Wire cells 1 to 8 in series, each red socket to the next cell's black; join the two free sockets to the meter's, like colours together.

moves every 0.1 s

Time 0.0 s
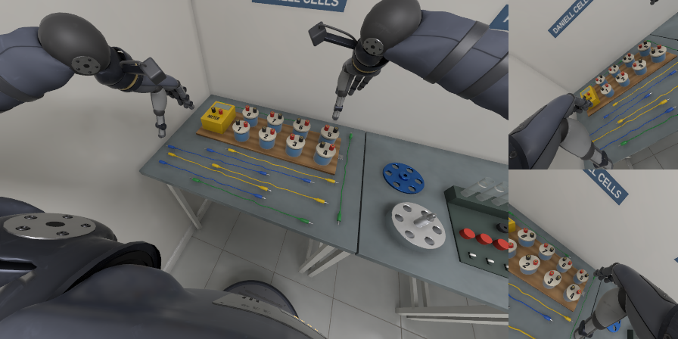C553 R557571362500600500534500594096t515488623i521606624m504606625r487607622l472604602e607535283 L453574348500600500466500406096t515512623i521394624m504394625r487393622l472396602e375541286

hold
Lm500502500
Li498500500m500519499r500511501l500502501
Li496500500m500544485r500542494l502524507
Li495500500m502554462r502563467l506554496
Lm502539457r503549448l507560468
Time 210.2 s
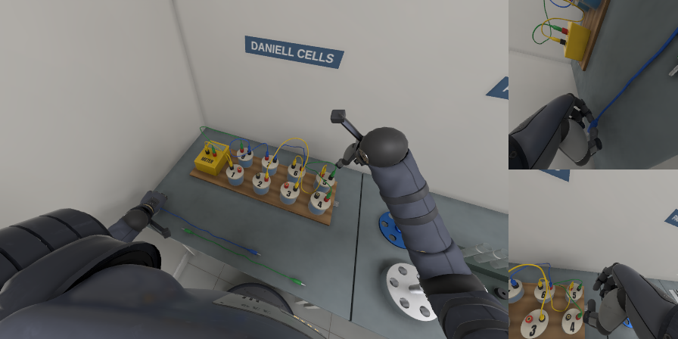C553 R567607343481596519571500570009t518530607i518564608m506544574r490540566l479539560e598606261 L401680339451585520463501407002t518466606i518442608m507455563r490459557l478459552e396606237

R492507504502500502500 L526471508497497492500r499498500
R492509504503499503500 L530470509495495487500m500500501l500500501
R492511504503499503500 L531471509494494484500
R494511504504500503500 L531472509494494484500
R494512503504500503500 L532473509495494483500
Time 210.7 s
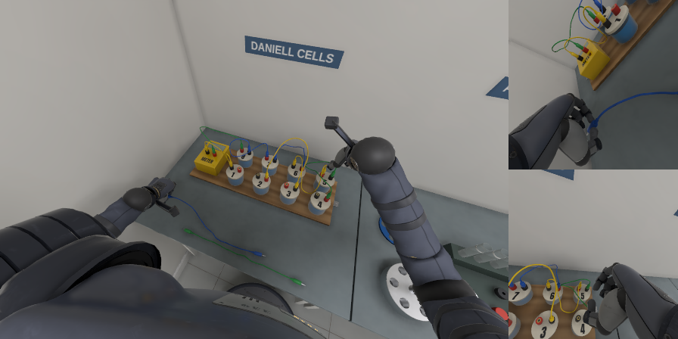C553 R563613345476594524571500571009t518530607i518564608m506544574r490540566l479539560e596610258 L417665343473596509472500404002t518466606i518442608m507455564r490457558l478459552e390602244

R495512502503500503500 L533475509495494483500
R496513502503499503500 L534477509495494482500
R496512502503499504500 L535478510496495482500
R497513502503500504500 L535480510496495483500
R497513502503500503500 L536482510496494483500
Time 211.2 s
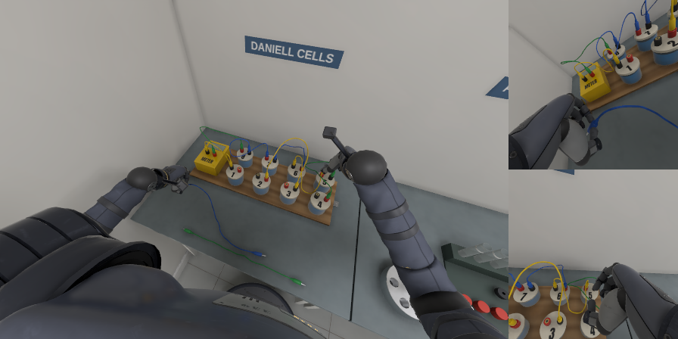C553 R561619346470591529570501571009t518530607i518564608m506544574r490540566l479539560e595613253 L437653348504600500482500402002t518466606i518442608m507455564r490457558l478459552e392605253

R497513501503500503500 L537485510497494482500
R497513501504499503500 L538487510498494482500
R497513501504499503500 L539489510498494482500
R497513501503500503500 L539491510498494482500
R497513502503500503500e500503492 L540494511499494482500
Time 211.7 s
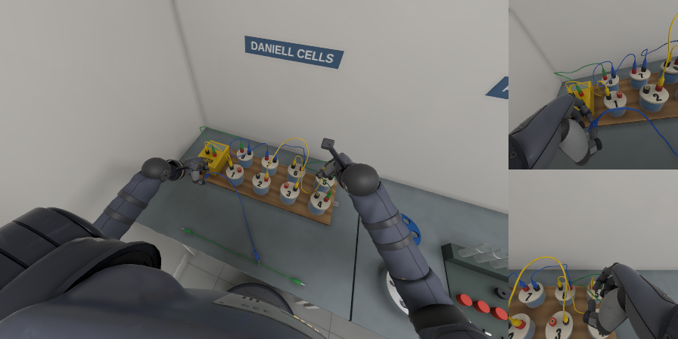C553 R558626347465587534569500572009t518530607i518564608m506544574r490540566l479539560e593617248 L459647354537593498494500400002t518466606i518442608m507455564r490457558l478459552e402614259

R496513502503500503500 L540497511499494482500
R496512502503499503500 L540499511499494482500
R495512502503499504500 L540500510500494482500
R495512503503500504500 L540501510501494482500
R495512503503500503500 L540502510501494482500
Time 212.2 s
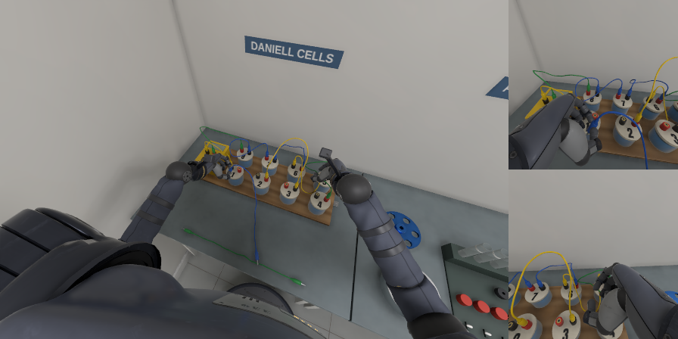C553 R556633349459583538569501573009t518530607i518564608m506544574r490540566l479539560e592619243 L482647360565576503505500400002t517466606i518442608m507455564r490457558l478459552e418624261

R494511503503500503500 L540503510501494483500
R493511504503500503500 L540504511501494483500
R493510504503500502500 L541507511501495485500e532509501
R492509504 L540510510502496487500e521505507
R492507504 L529511507501497492500t500497499i501504498e512502507
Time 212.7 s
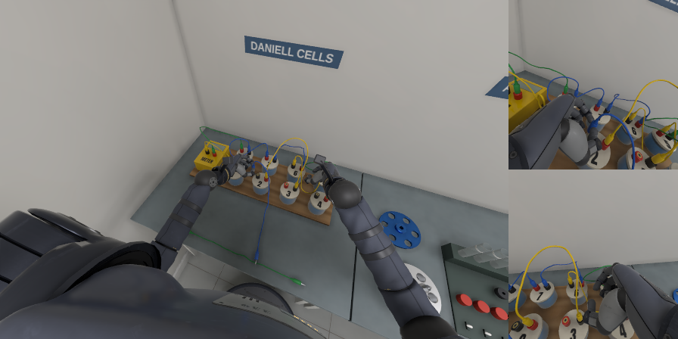C553 R552638351456580541569500573009t518530607i518564608m506544574r490540566l479539560e588621241 L504649366583555511513500401002t517466606i518442608m507455564r490457558l478459552e434629263

R494504504 L517512504i501505497r500500499l501500499e508501505
R496502502 L508508502i501504498m500500499e503500504
L503504501t500498499e498499503
L500501500m500500501l500500501e497499502
Lr500500501e498500500
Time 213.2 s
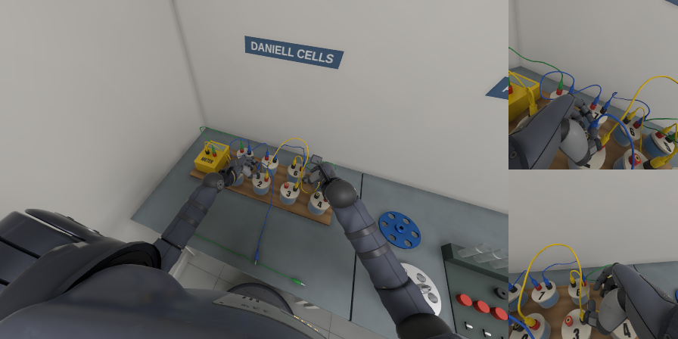C553 R551639352456580542569500573009t518530607i518564608m506544574r490540566l479539560e587622242 L507652367583554512514500401002t517466606i519442608m507455564r490458557l478459552e436629265

Li500503498
hold
hold
hold
L500500500
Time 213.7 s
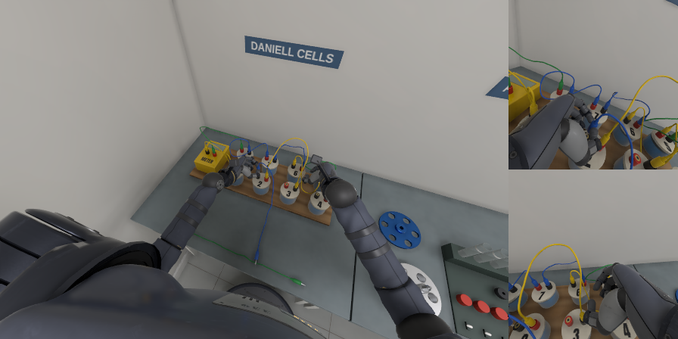C553 R551639352456580541569500573009t518530607i518564608m506544574r490540566l479539560e587622242 L507652367583554512514500401003t517466606i518442607m507455565r490458558l478459553e436629265

L501502501501500499500t501497499i501504498
L501503503t501496499m500500499r500500499l500500499
L501504502500500499500i501505498m500500498r500499498
L500503501t500495498
L500503500
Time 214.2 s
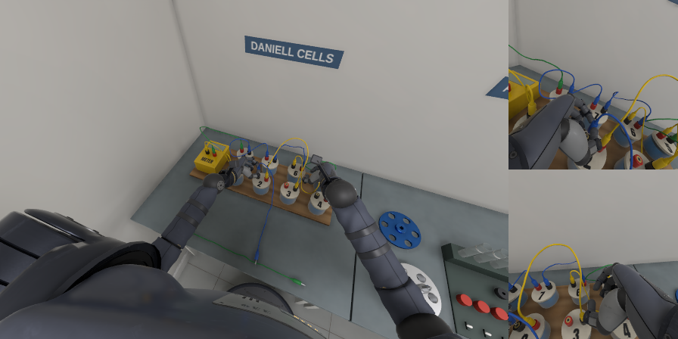C553 R551639352456580541569500573009t518530607i518564608m506544574r490540566l479539560e587622242 L508654368584553512514500401002t518466606i519442608m507455563r490457556l478459552e435629266

L500503500
L500503500
L500503500
L500503499
hold
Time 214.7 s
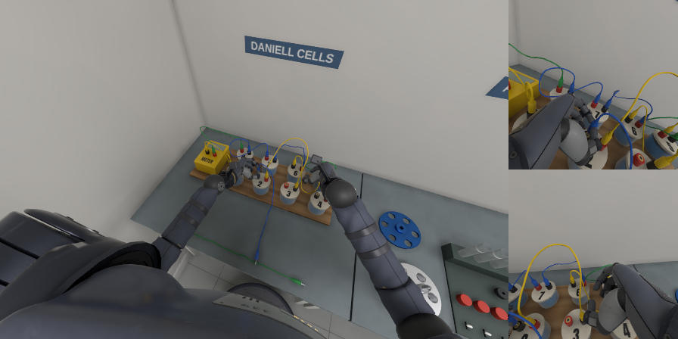C553 R551639352456580541569500573009t518530607i518564608m506544574r490540566l479539560e587622242 L508656368584553512514500401002t517466606i519442608m507455563r490457556l478459552e435629266

L500502500
hold
hold
hold
hold
L499501500t500493497i501508496
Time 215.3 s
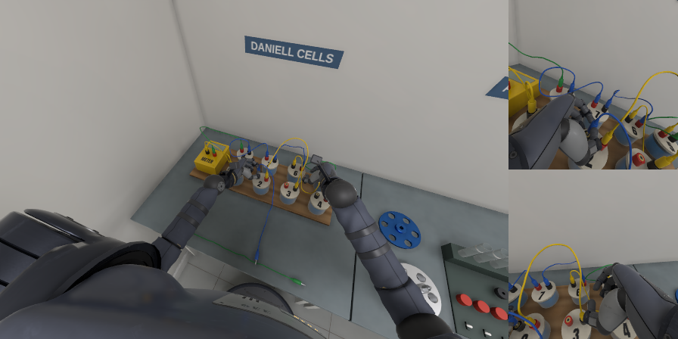C553 R551639352456580542569500573009t518530607i518564608m506544574r490540566l479539560e587622242 L508656368584553512514500401002t518466606i519442608m507455563r490457556l478459552e435629266

L498502499t501490496i502509495
L498504499t501490495
L499505499t501488493i502512493
L500508499500500500500t501486492i502514492
L501510499t501484491i503516490l501500499
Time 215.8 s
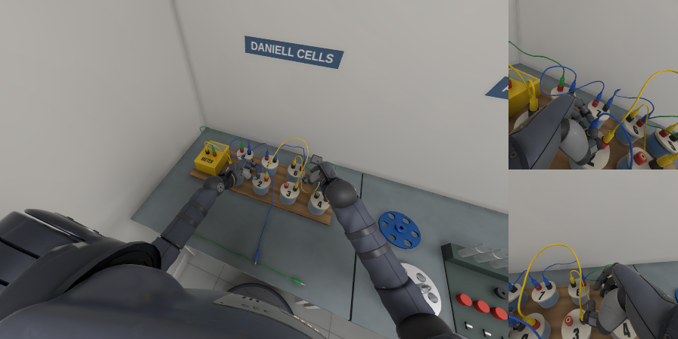C553 R551639352456580542569500573009t518530607i518564608m506544574r490540566l479539560e587622242 L507657368584553512514500401002t519466606i518442608m507455563r490457556l478459552e434629266

L501510498t501482489i504517488
L500511497t501480488i504519487
L500514497t501479487i504520486
L501516497t500479487
L501512497
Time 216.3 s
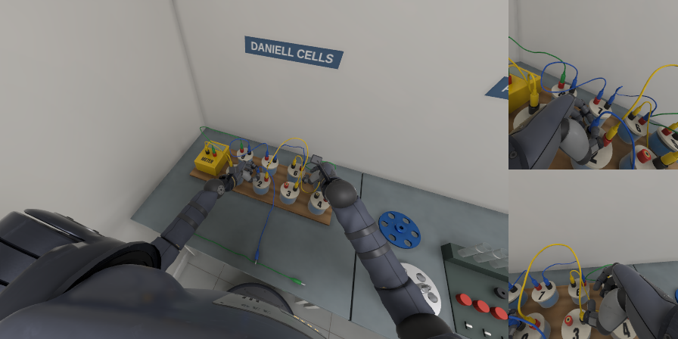C553 R551639352456580542569500573009t518530607i518564608m506544574r490540566l479539560e587622243 L507660368584552513515502401002t521465606i519442608m507455563r490457556l478459551e433628267

hold
L501508498
L501505499
L501503499
L501502499
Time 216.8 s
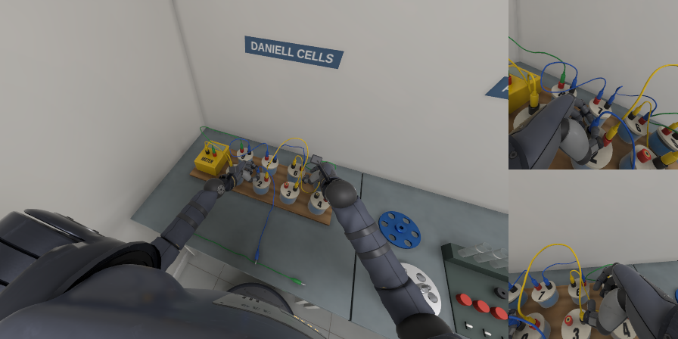C553 R551639352456580542569500573009t518530607i518564608m506544574r490540566l479539560e587622242 L507660368584553513514501401002t521465606i518442608m507455563r490457556l478459551e434628267

L501501499
hold
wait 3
L501499500t498484490i504517488r500500499l500499500
L501497500t498489494i503512493m500500499
Lt499496498i501504498m500500499r499500500l500501500
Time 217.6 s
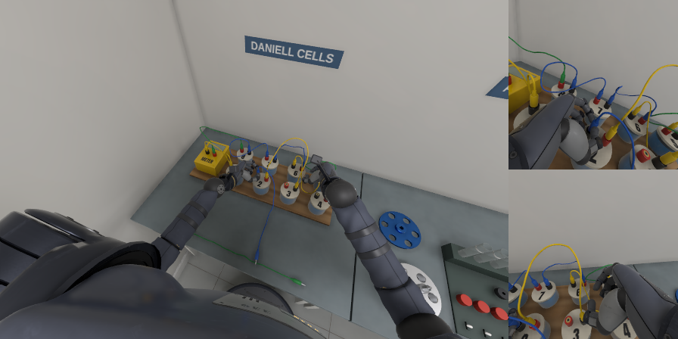C553 R551639352456580541569500573009t518530607i518564608m506544574r490540566l479539560e587622242 L507660367584553512514500401001t519465606i523443608m507455562r490457556l478458551e434628266

L500496500t501501500i498499500m500500501r500500501l500501500
L495490499t501502500i496497500m500500501
L490484497t502503500i499497499
R500499500 L488483489t501504500i499496500
L489484479t499502500i499496500m500501504r500502503l500500503
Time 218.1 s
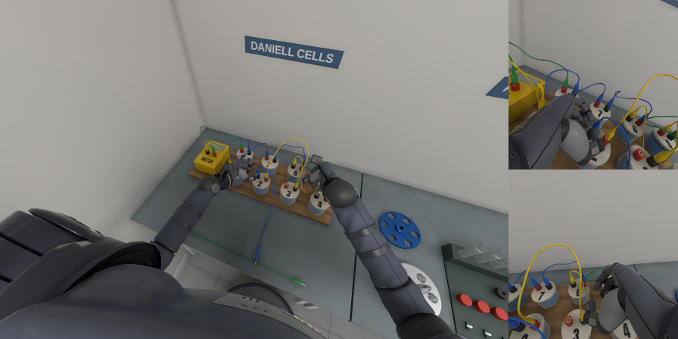C553 R551639352456580541569500573009t518530607i518564608m506544574r490540566l479539560e587622242 L503653364584553512514500401008t520469606i518438608m507455563r490457557l478459551e431628263

R500498500 L488481469500504501500t498501500i499497500m500502507r500501503l501501503
R500497499 L487478463500509502500t498500500m500501507r500503504l501502506
R499497499 L488479465500514504500m499500506r500501505l501501503
R499498500 L490483471500517505500t499500500
L492486474500519505500m500500503r500499503l500500502
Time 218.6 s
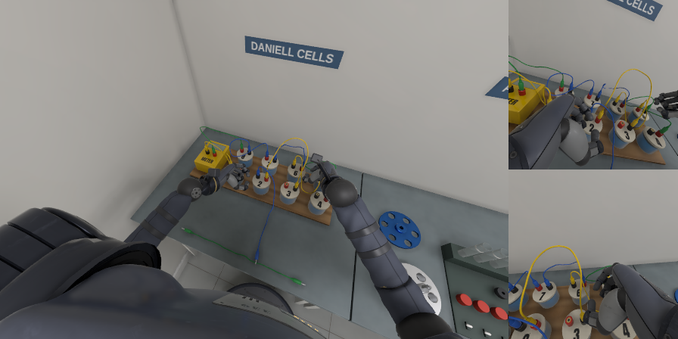C553 R551637352456580542569500573009t518530607i518564608m506544574r490540566l479539560e587622243 L497643346581558495493501400009t518470606i518436608m506457573r490460563l479460556e414622257

R500499501500499501500 L494488474500520505500r500500502
R501498500 L494487474501520505500r500500502
R501498499500500500500 L495487472502519505500l500500502
R500498499 L496489472502519505500
R499498500 L497491471502519505500l501500501
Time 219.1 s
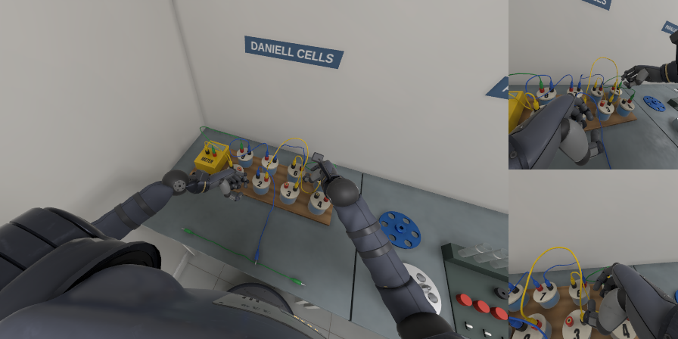C553 R550637352456580541568500573009t518530607i518564608m506544574r490540566l479539560e588621243 L494637331568567470459501409009t518470606i518436608m506457574r490459566l478461559e395608266

L498492471502519505500
R500499500 L499493471502519505500
R501498500 L502496471503519504500
L505499470504519504500
R500498500 L508503471504518504500
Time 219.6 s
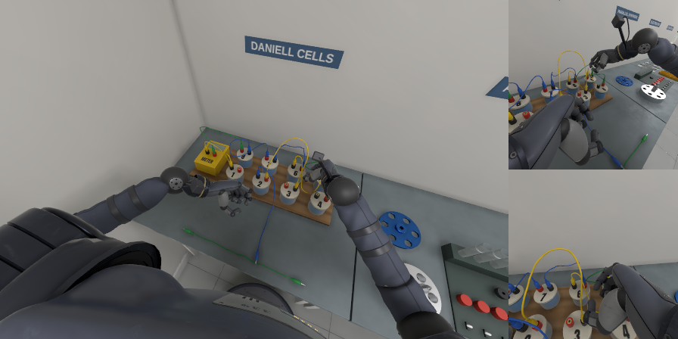C553 R551636352456580541568500573009t518530607i518564608m506544574r490540566l479539560e588621243 L494635314548574453430501429009t518470606i518436608m506457574r490459566l479461559e389600272

R500498499 L511507473504518504500
R500498500 L513511476504519503500
R500499500 L514515478504519503500
R500499500 L513518480504519503500
R500498500 L512521482505519502500
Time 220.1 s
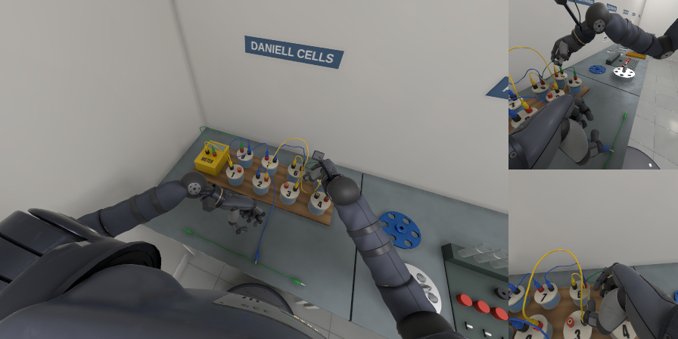C553 R550635352456580541568500573009t518530607i518564608m506544574r490540566l479539560e588621243 L500643301526580446410500457009t518470606i518436608m506457574r490459566l479461559e396605278

L511524484505518502500
R500498500 L509526486505518502500
R500498500 L507527489506518501500
R500498500 L506528491506519501500
R500498500 L505529492505519501500
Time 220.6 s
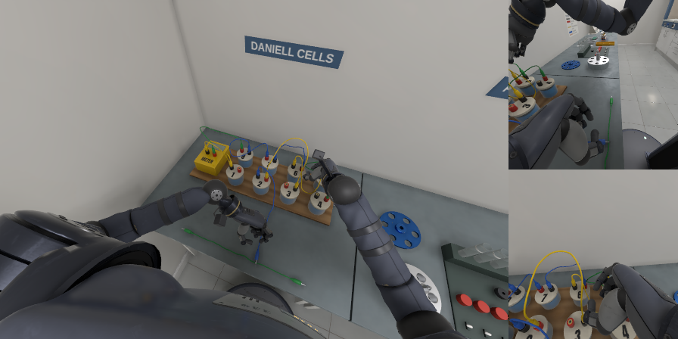C553 R550634352456580541568500573009t518530607i518564608m506544574r490540566l479539560e588621244 L504658295505586449400501491009t518470606i518436608m506457574r490459566l479461559e406612283

L505530494505518500500
R501498500 L504532495506517500500
R500498500 L502534496506516500500
R500498500 L501531498503511500500
L501525499501505499500
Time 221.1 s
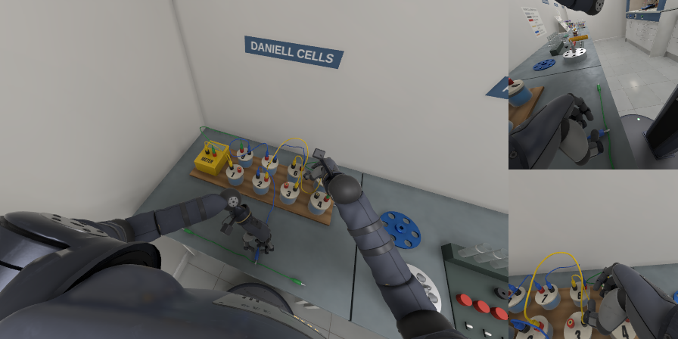C553 R550633352456580541568500573009t518530607i518564608m506544574r490540566l479539560e588621244 L505675293493590456402500517009t518470606i518436608m506457574r490459566l479461559e416617286

R500499500 L500515500
L500506499501500500500
hold
L500501500
hold
